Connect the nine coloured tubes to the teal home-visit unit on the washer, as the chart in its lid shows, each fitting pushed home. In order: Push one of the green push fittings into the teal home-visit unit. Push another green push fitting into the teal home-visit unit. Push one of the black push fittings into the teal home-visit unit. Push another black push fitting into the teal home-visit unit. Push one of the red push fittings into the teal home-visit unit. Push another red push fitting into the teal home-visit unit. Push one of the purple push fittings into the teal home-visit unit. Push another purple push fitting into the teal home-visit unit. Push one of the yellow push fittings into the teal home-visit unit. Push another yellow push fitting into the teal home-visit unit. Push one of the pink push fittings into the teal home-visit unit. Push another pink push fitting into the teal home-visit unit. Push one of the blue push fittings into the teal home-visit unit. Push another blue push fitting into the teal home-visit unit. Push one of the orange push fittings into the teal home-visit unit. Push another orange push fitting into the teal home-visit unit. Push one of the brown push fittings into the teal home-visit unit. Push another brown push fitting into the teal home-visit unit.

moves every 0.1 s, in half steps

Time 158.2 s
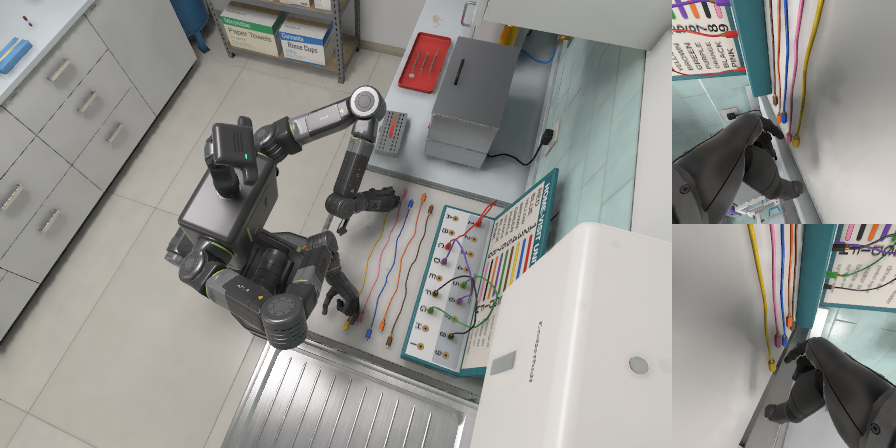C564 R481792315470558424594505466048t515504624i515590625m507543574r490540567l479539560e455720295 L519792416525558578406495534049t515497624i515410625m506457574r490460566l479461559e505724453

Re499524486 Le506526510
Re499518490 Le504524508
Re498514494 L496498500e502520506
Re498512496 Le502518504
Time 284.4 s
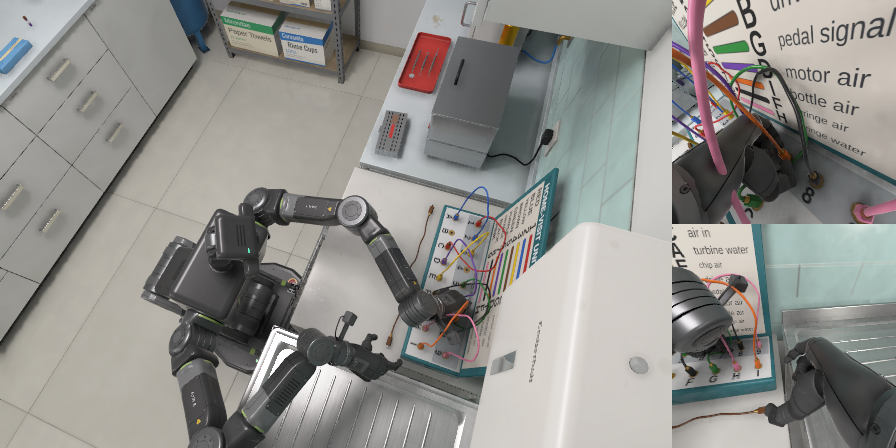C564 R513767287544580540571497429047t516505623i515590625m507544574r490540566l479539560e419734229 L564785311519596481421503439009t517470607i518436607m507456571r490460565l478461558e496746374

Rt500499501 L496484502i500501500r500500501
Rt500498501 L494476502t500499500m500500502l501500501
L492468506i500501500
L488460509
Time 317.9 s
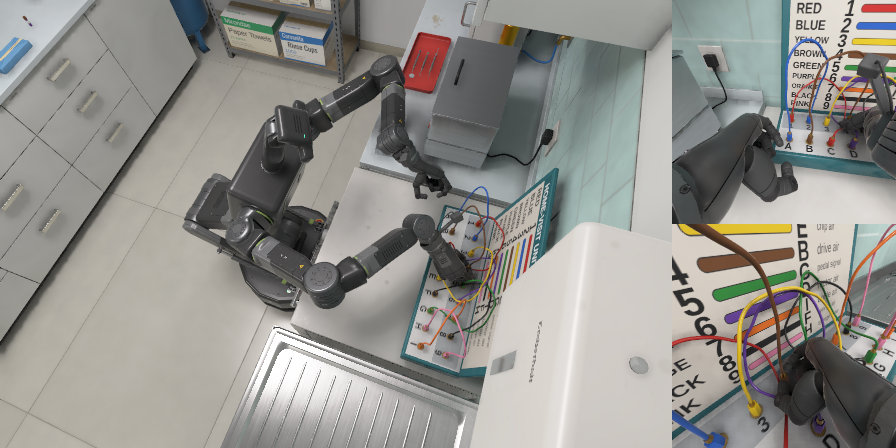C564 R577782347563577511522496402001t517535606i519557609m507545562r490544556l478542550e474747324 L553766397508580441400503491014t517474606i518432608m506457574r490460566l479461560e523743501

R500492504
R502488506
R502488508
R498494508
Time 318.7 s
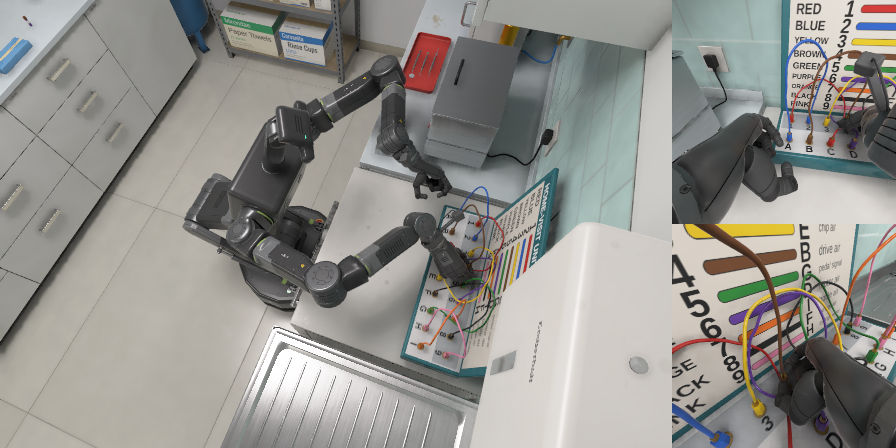C564 R578781348563577511521497402001t516535607i518557609m507545562r490544556l478542550e475746325 L553766397508580441400504491014t517474606i518432608m506457574r490460566l479461560e522742501

R498512500
R498512502
R500514502
R500516502
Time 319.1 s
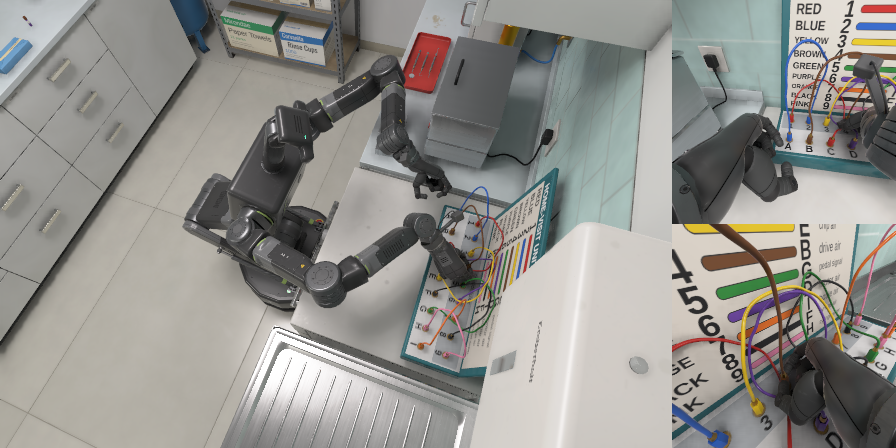C564 R578782347563577511522496402001t516536607i518557609m507545562r490544556l478542550e475747325 L552766397508580441400504491014t517474606i518432608m506457574r490460566l479461560e522742501

hold
hold
hold
R498512502499502514500
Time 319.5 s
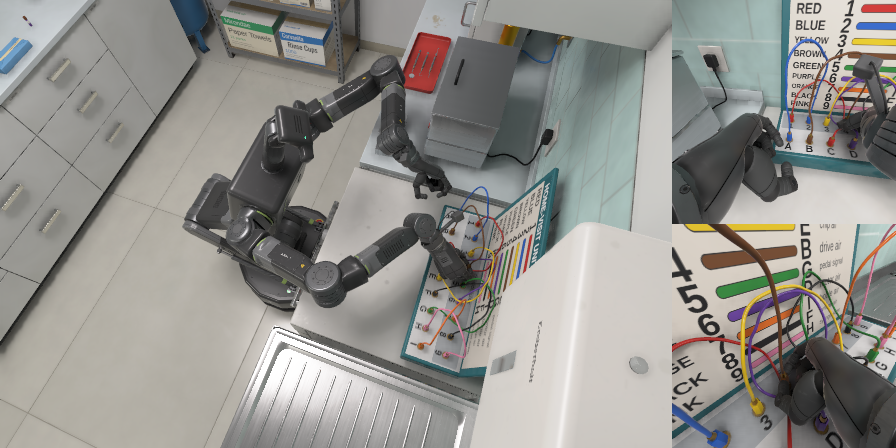C564 R578782347562577511522496402001t516535607i518557609m507545562r490544556l478542550e475747325 L553766397508580441400503491014t517474606i518432608m506457574r490460566l479461560e522742501

R498512500496502530500
R498512502492502538500
R498510502490500541500
R496508500490500541500
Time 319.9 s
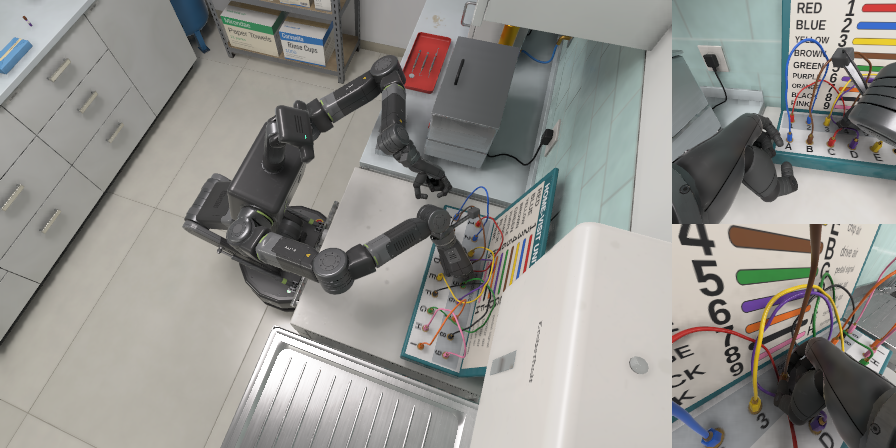C564 R577783347540591506522497403001t517535607i519558609m507545562r490544556l478542550e480745333 L553767397508581441400503491014t517474606i518432608m506457574r490460566l479461560e522742501

R496508500492500538500
R494512502495500526500
R494518502499500512500
R494524500
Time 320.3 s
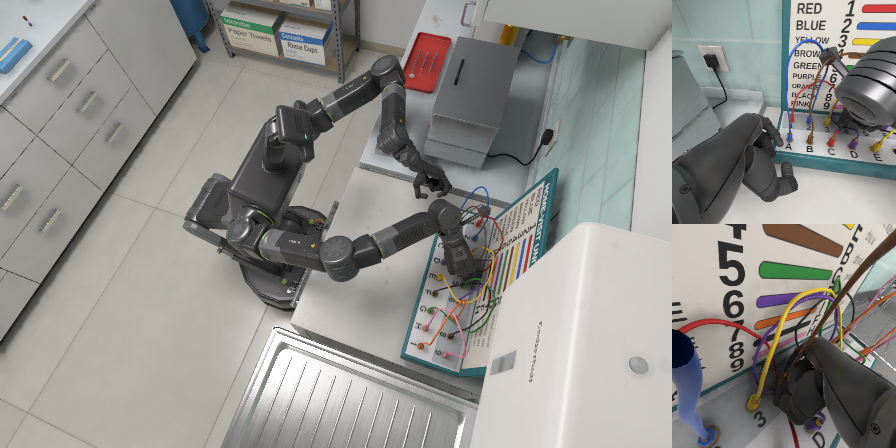C564 R577784347527596503522497403001t518535606i519558609m507545562r490544556l478542550e483745342 L553766397508580441400504491014t517474606i518432608m506457574r490460566l479461560e522742501

R496528500
R498530502
R500530502
R500530502
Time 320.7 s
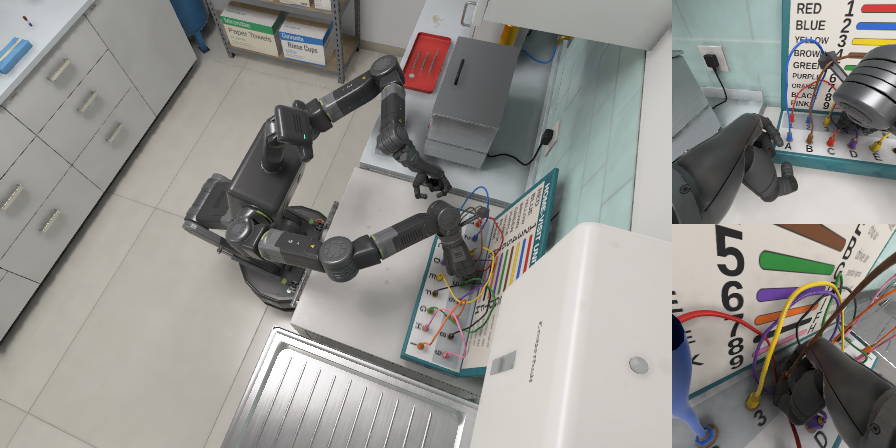C564 R577785347527596503522497403001t518536606i518558609m507545562r490544556l478542550e484746342 L553766397508580441400503491014t517474606i518432608m506457574r490460566l479461560e522743501

R500524502
hold
hold
hold
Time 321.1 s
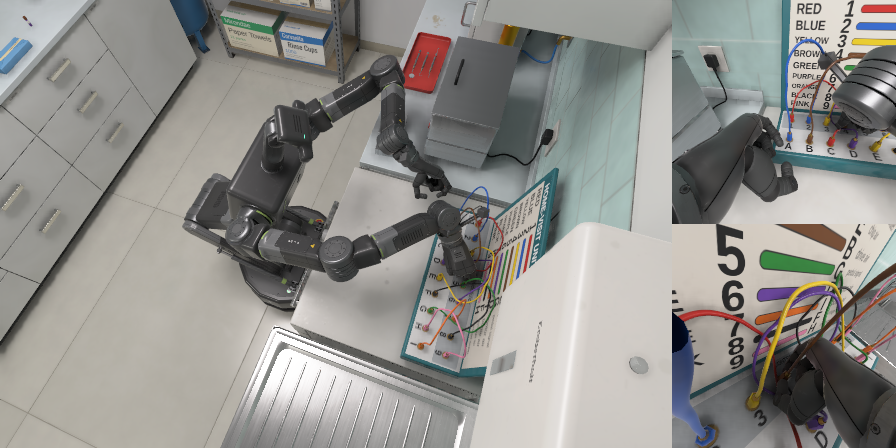C564 R577785347527596503522496403001t518536606i518559609m507545562r490544556l478542550e484746342 L552766397508580441400504491014t517474606i518432608m506457574r490460566l479461560e523743501

L500498498
Rt503525483i506474481r500499500l500499500 Lt500499500i500502500
R498516500t502521487i505478485m500500502r500499501l500499501 Lt500498500i500502499
R498506498t500509496i502490494m500499506r500499504l501498503 Lt500499500i500501500
R498502498t499498500i500502498m500497509r500497507l501499505 Lt500498499i500502499
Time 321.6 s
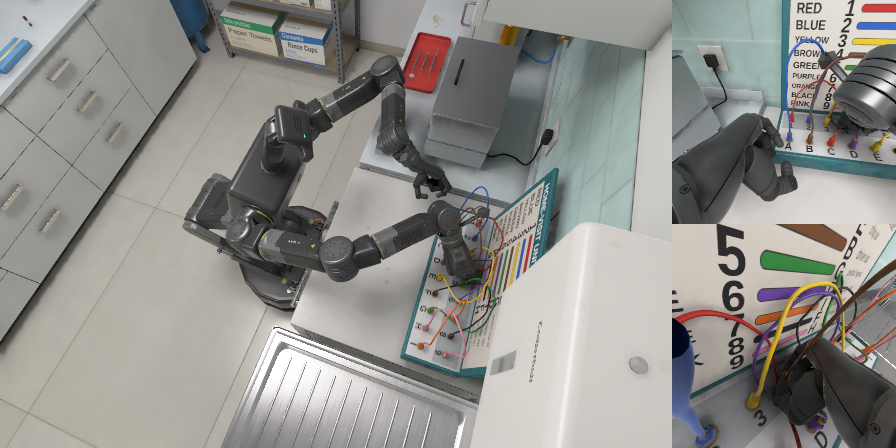C564 R577785347527596503522497403001t518535606i518558609m507544565r490543557l478541552e484746342 L553767397508580441400503491012t517472606i518434607m506457574r490460566l479461560e523743501

R498500500t499495501i499505499m500499508r500498505l501498507 Lt500500501i500500501
Rt499495501i499506499m500501506
R496496502t500496501i499504500m500500502r500500502l500499504
R496494502t500497501m500500501r500500502
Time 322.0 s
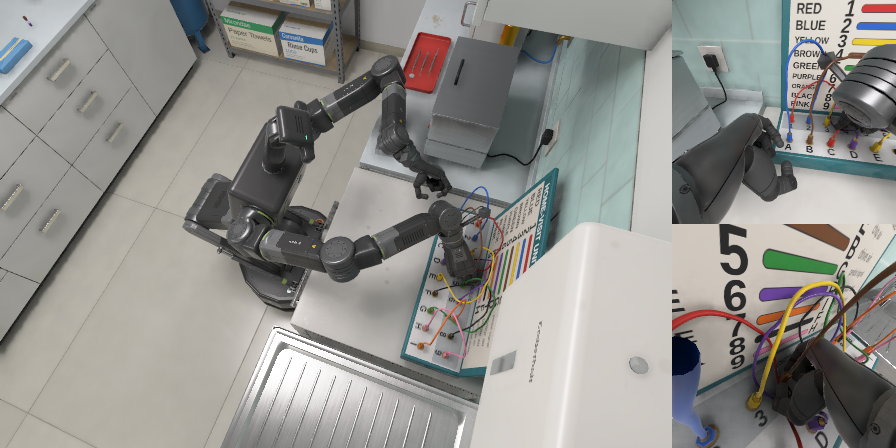C564 R577785347526597503522497403008t517530606i518564607m507543574r490540563l479539559e484746342 L553766397508580441400503491012t517472607i518434608m506457574r490460566l479461560e522742501

R496492500i500499501r500500502 Lt500500499i500500499
R496484500r500500502 L498502496
R494474500 L496506494
R486460501t500501500 L492508492
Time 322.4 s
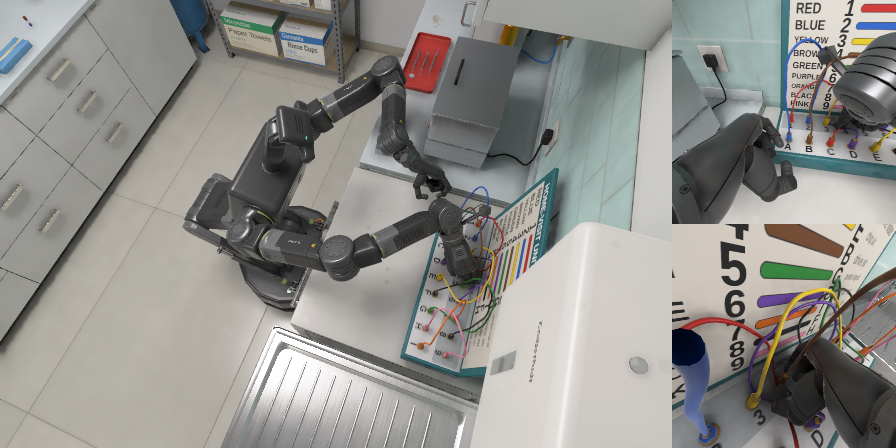C564 R576782348526597503522497403009t517529607i518563608m507543574r490540565l478539560e483744342 L553767397508580441400503491012t517472606i518434607m506457574r490460566l479461560e523742501

R476450501 L490510491500502500500
R456448506t500502500 L489512489
R434452509 L489516487500502500500
R415460514 L487516483500502500500
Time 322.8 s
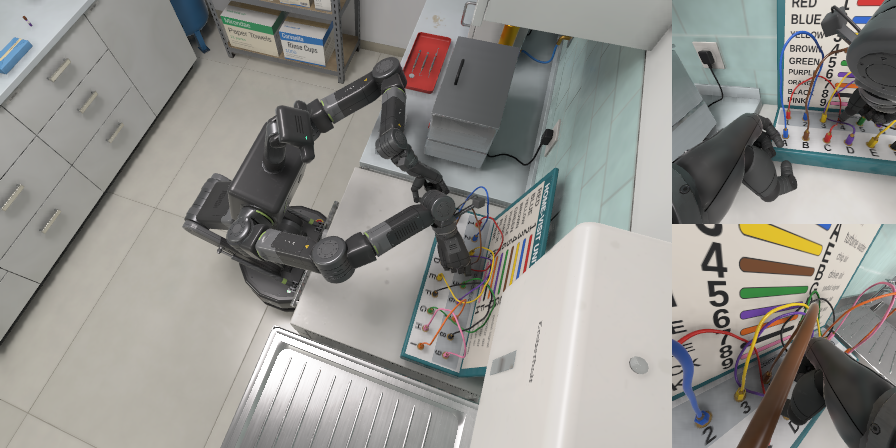C564 R569773349526596503522497403008t517530607i518563608m507543574r490540566l478539560e479738338 L551769395508580441400503492012t517472606i518434607m506457574r490460566l479461560e523743499

R403466515t500499499i500502499 L485518481500504500500
R399474513504490496500t500498499i500503499 L485522481
R400482507508478492500i500502500 L485524481500504500500
R411498490509470488500 L485524479500504500500
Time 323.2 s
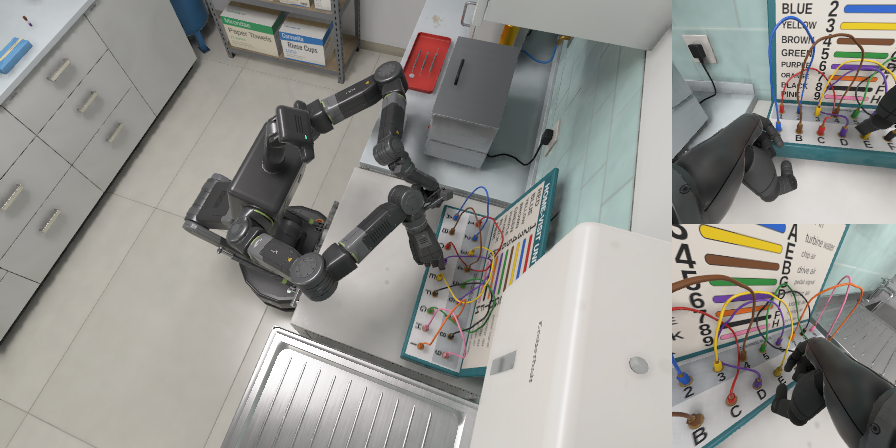C564 R549767352530595507529498404010t517529606i518565607m507543574r490540566l478539560e466733323 L548774391506580441400503494012t517472606i518434607m506457574r490460566l479461560e525745496

R425514474509468486500 L483526477500504500500
R438526463511468485500 L483528477500504500500e507506482
R446530459511466485500 L485526479500504500500
R452534456511466485500 L485520481500504500500
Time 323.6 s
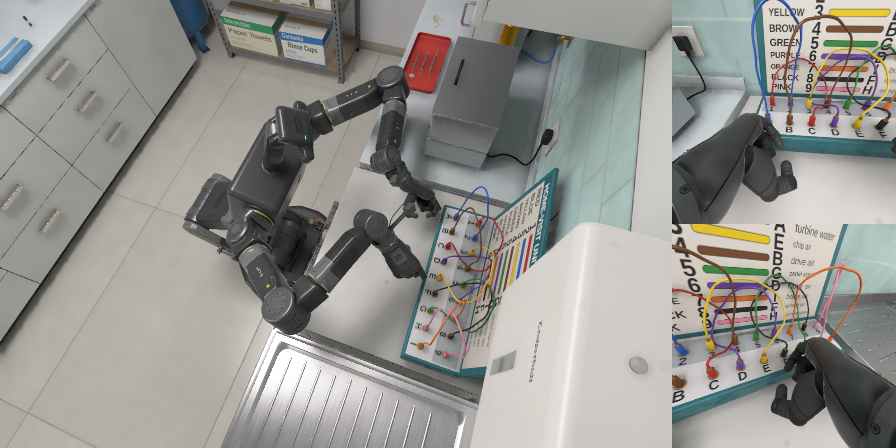C564 R537771346537591521550500413011t517529606i518566608m507543574r490540566l478539560e449740304 L545779386504580441400503497012t517472606i518434607m506457574r490460566l479461560e526746493

R456536456511466483500 L485520483
R458538452509468484500 L487518485500502500500
R459540450509468484500 L489516487500502500500
R463540450509472486500 L490514491
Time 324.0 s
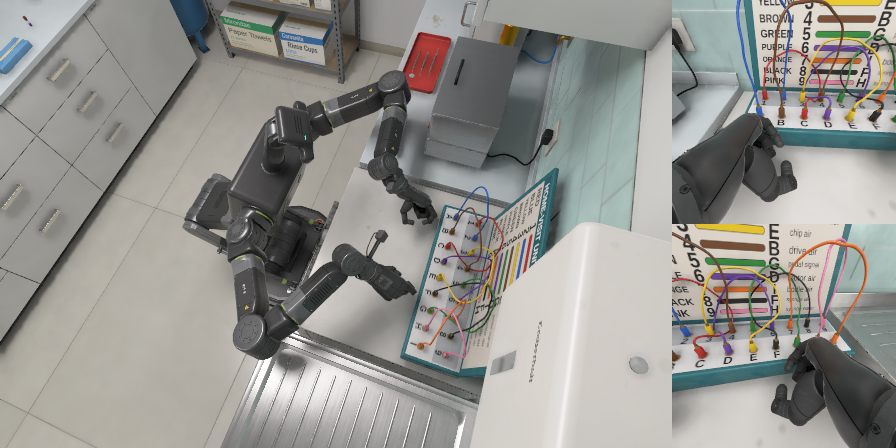C564 R528779337540584535568498427011t517529606i518566608m507543574r490540566l478539560e428754292 L543784383503580441400503499012t517472606i518434607m506457574r490460566l479461560e528748489

R468538454507476490500 L492512492
R474530465504484494500 L494510494
R481522475502492496500 L496508494
R489512487 L496504498
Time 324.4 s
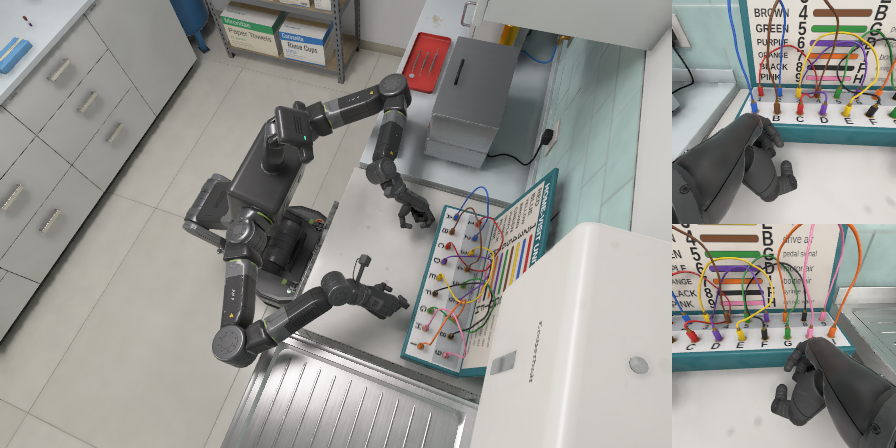C564 R523786329540581543577496436011t517529606i518566608m507543574r490540566l478539560e414762289 L541786381503581441400503499012t517472606i518434607m506457574r490460566l479461560e528749487

hold
L498498502
hold
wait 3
R500496504 L500498504
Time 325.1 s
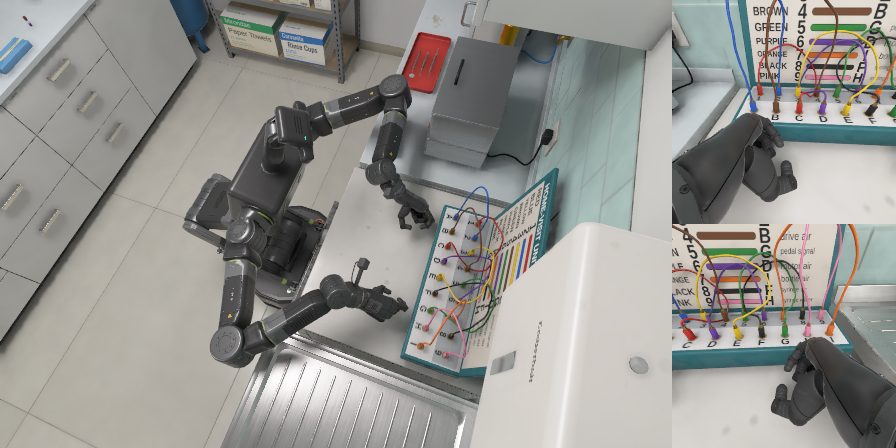C564 R522786328540581544577496436011t517529606i518566608m507543574r490540566l478539560e413762289 L541786380503581441400503499012t517472606i518434607m506457574r490460566l479461560e528749487

R500496506 L500498506
hold
hold
hold
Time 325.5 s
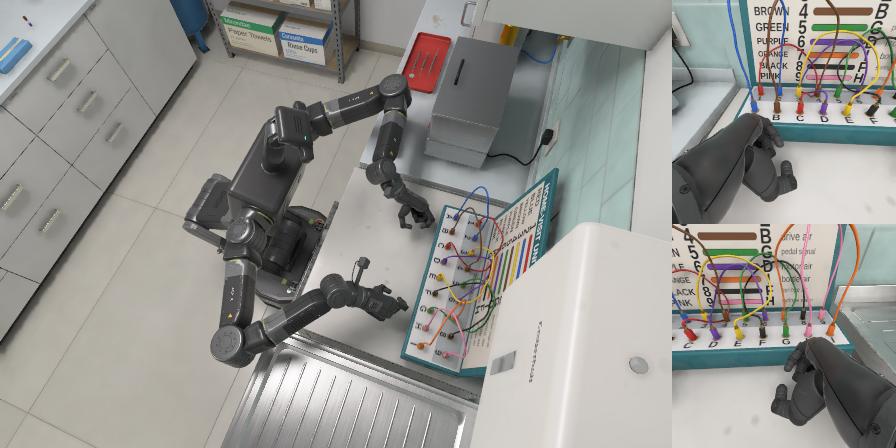C564 R523786328540581543577496436011t517529606i518566608m507543574r490540566l478539560e414762289 L541786381503580441400503499012t517472606i518434607m506457574r490460566l479461560e528749487

hold
R498498502
hold
hold
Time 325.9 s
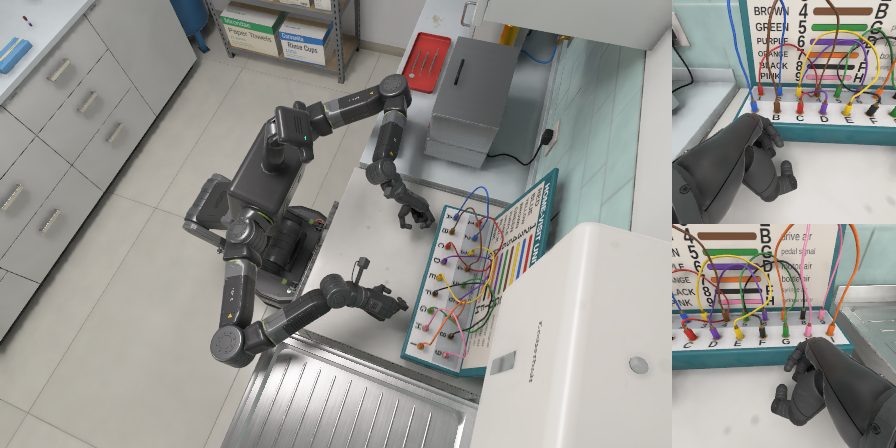C564 R523786328540581543577496436011t517529606i518566608m507543574r490540566l478539560e414762289 L541786381503581441400503499012t517472606i518434607m506457574r490460566l479461560e528749487

hold
hold
hold
hold
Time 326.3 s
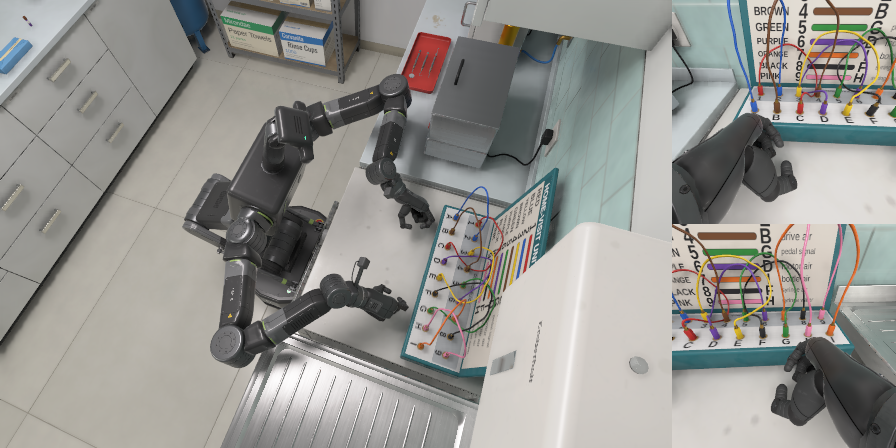C564 R523786328540581544577496436011t517529606i518566608m507543574r490540566l478539560e414762289 L541786381503581441400503499012t517472606i518434607m506457574r490460566l479461560e528749487

done
